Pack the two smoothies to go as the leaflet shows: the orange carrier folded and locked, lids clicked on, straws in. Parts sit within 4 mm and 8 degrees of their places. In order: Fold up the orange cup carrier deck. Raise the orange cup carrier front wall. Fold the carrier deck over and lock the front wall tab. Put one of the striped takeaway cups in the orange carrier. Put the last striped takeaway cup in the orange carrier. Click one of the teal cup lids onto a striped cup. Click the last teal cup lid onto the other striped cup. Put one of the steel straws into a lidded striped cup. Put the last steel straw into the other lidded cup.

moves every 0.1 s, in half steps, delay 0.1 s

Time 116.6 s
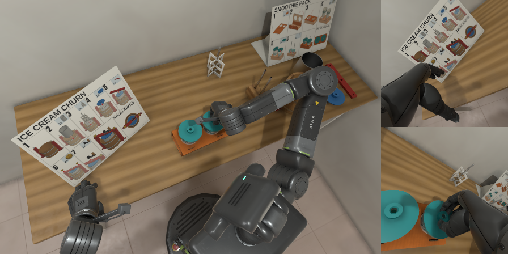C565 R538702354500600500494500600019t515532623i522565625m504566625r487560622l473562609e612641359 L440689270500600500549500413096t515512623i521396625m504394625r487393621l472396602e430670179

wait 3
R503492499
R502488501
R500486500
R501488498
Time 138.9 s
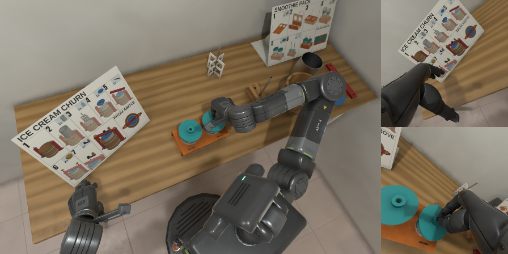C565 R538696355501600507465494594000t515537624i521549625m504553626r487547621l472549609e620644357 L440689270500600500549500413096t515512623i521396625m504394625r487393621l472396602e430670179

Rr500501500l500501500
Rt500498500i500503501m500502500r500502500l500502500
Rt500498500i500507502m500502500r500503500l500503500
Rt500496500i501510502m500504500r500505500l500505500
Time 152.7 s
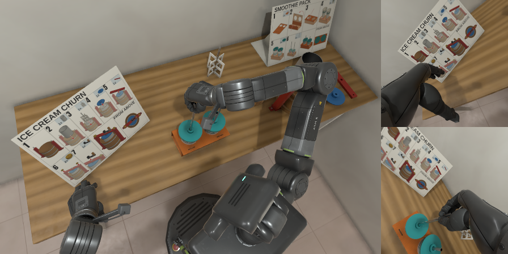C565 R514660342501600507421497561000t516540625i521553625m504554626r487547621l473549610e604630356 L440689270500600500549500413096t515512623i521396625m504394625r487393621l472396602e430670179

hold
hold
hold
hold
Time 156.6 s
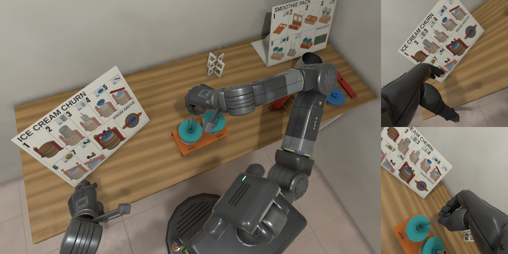C565 R514664342496600507421493561000t516540625i521553626m504554626r487547621l473549610e606633356 L440689270500600500549500413096t515512623i521396625m504394625r487393621l472396602e430670179

R502506501
hold
hold
hold
R503498499
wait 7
R502500501
R502510501498500499500
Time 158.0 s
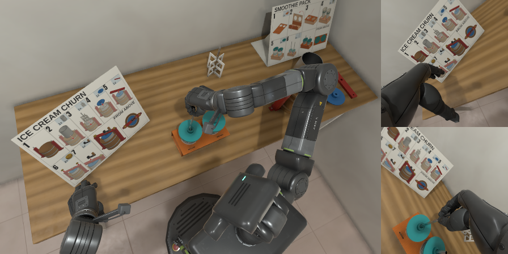C565 R514665342496600507421493561000t516540625i521553626m504554626r487547621l473549610e606633356 L440689270500600500549500413096t515512623i521396625m504394625r487393621l472396602e430670179

R504520500
R504528500
R504534502499500502500
R502546501
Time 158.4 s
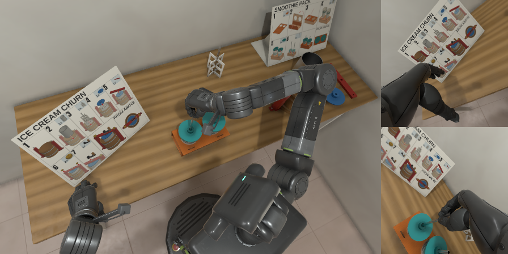C565 R514670342497600507421493561000t516540625i521553626m504554626r487547621l473549610e607636358 L440689270500600500549500413096t515512623i521396625m504394625r487393621l472396602e430670179

R503556499
R503558499
R502558501e500516506
R502556501
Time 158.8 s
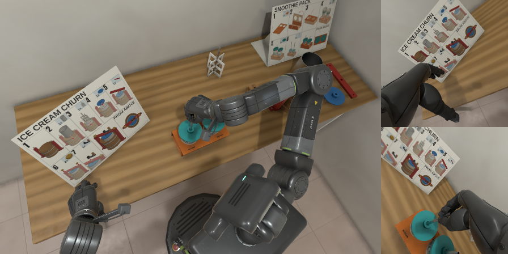C565 R514682342496600506421493561000t516540625i521553626m504554626r487547621l473549610e607640360 L440689270500600500549500413096t515512623i521396625m504394625r487393621l472396602e430670179

R503552499
R503540499
R503528499
R502522501
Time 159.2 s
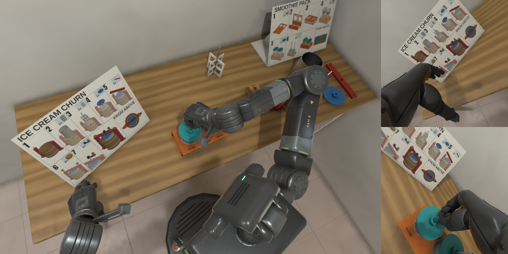C565 R514692342496600506421493561000t516540625i521553626m504554626r487547621l473549610e606644362 L440689270500600500549500413096t515512623i521396625m504394625r487393621l472396602e430670179

R502520501
R503512499
hold
Rm500497498
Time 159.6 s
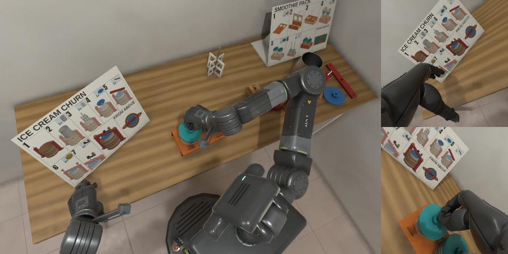C565 R514696342496600506421493561000t516540625i521553626m504554626r487547621l473549610e606645362 L440689270500600500549500413096t515512623i521396625m504394625r487393621l472396602e430670179

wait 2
Rt500503499i500499499m500498499
Rt500499500i500501500m500500501
Rm500501500r500501500l500501500
Rt500498500i500502500m501502500r500502500l500502500
Rt500498500i500502500m501502500r500503500l500503500
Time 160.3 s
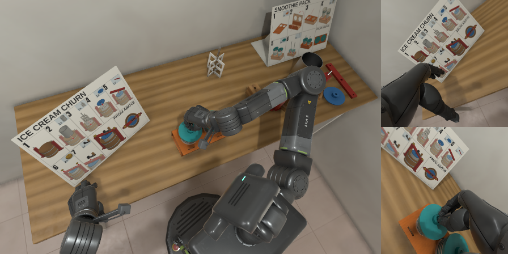C565 R514696342496600506421493561001t516539625i521554626m503556626r487548621l473549610e606645362 L440689270500600500549500413096t515512623i521396625m504394625r487393621l472396602e430670179

Rt500496500i500504500m500503500r500504500l500504500
R500498500t499492500i500511500m500508499r500510500l499513501
Rt499487500i500515500m500513499r500514500l499515500
Ri500511500r500517501l500516499
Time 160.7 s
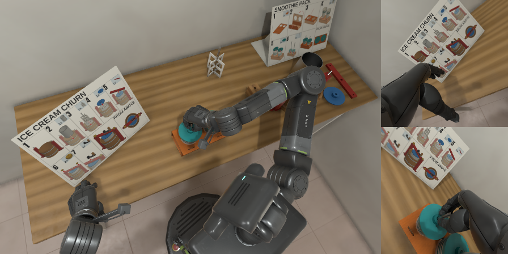C565 R514696342496600506421493561014t515533625i521561626m504562626r487555621l472559610e605645362 L440689270500600500549500413096t515512623i521396625m504394625r487393621l472396602e430670179

Rm500505500
Rl500506500
Rl500502500
hold
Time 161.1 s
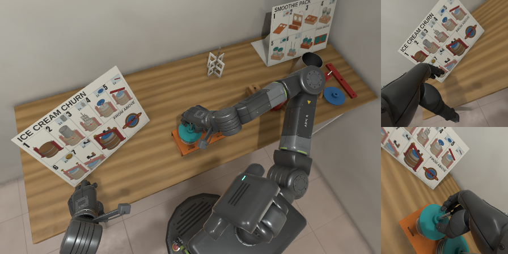C565 R514696342496600506421493561030t515524625i521569626m504569625r487569622l472572609e605645362 L440689270500600500549500413096t515512623i521396625m504394625r487393621l472396602e430670179

hold
R502490501
R502476501
R503460499
R503452499
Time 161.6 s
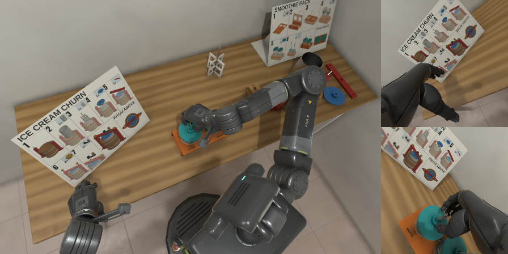C565 R514691342496600506421493561031t515524625i521570626m504569625r487569622l473572609e606643361 L440689270500600500549500413096t515512623i521396625m504394625r487393621l472396602e430670179

R503450499
R502454501
R503468499
R501484498
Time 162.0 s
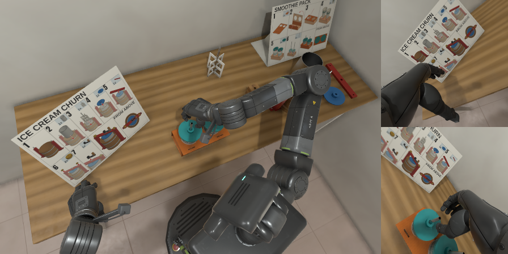C565 R514683342496600506421493561031t515524625i521570626m504569625r487570622l473572609e607640360 L440689270500600500549500413096t515512623i521396625m504394625r487393621l472396602e430670179

hold
R502498501
Re504492495
hold
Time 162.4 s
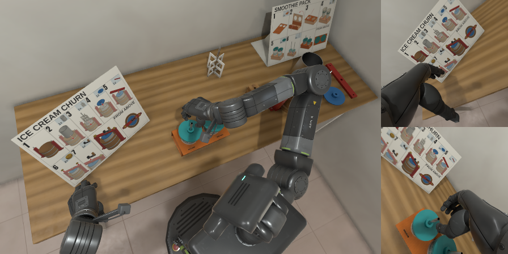C565 R514682342496600506421493561031t515524625i521570626m504569625r487570622l473572609e607639360 L440689270500600500549500413096t515512623i521396625m504394625r487393621l472396602e430670179

hold
R513484505498500499500
R527468513496502498500
R555462525496504498500
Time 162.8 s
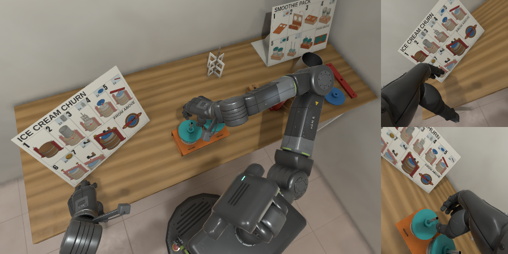C565 R516679343497600505421494561031t515524625i521570626m504569625r487570622l473572609e610639359 L440689270500600500549500413096t515512623i521396625m504394625r487393621l472396602e430670179

R582468536496504498500
R601482544497504497500
R606496548497504497500
R600510546495504496500
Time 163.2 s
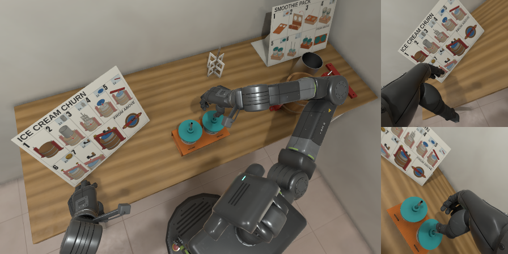C565 R536675352498600503423497564030t515524625i521570626m504569625r487570622l473572609e629649354 L440689270500600500549500413096t515512623i521396625m504394625r487393621l472396602e430670179

R587522541
R558530526497502497500
R532532516
R511522505
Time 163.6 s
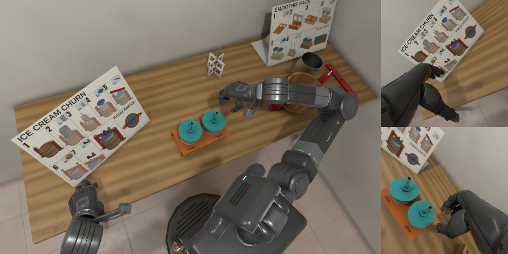C565 R549681358500600500424500565030t515524625i521570626m504569625r487570622l473572609e642661349 L441689270500600500549500413096t515512623i521396625m504394625r487393621l472396602e430670179

hold
hold
hold
hold
hold
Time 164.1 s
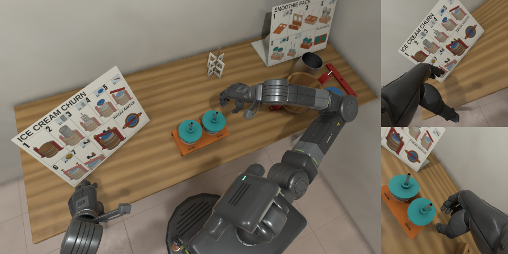C565 R550682358500600500424500565030t515524625i521570626m504569625r487570622l473572609e642661349 L440689270500600500549500413096t515512623i521396625m504394625r487393621l472396602e430670179

R499498502
R497498501
hold
hold
hold
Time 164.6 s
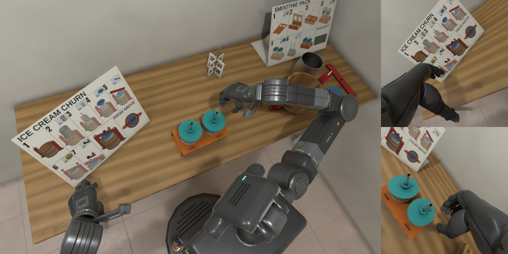C565 R549682358500600500424500565030t515524625i521570626m504569625r487570622l473572609e642661349 L440689270500600500549500413096t515512623i521396625m504394625r487393621l472396602e430670179

hold
hold
hold
hold
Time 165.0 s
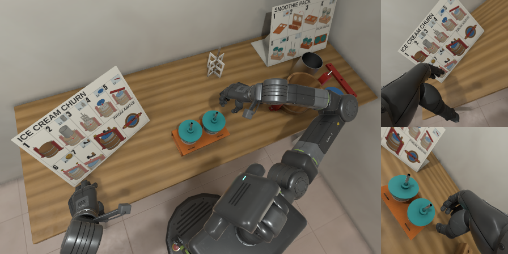C565 R549682358500600500424500565030t515524625i521570626m504569625r487570622l473572609e642661349 L440689270500600500549500413096t515512623i521396625m504394625r487393621l472396602e430670179

hold
hold
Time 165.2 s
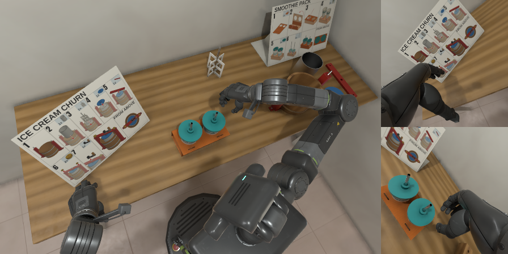C565 R549682358500600500424500565030t515524625i521570626m504569625r487570622l473572609e642661349 L440689270500600500549500413096t515512623i521396625m504394625r487393621l472396602e430670179

hold
hold
hold
hold
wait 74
done
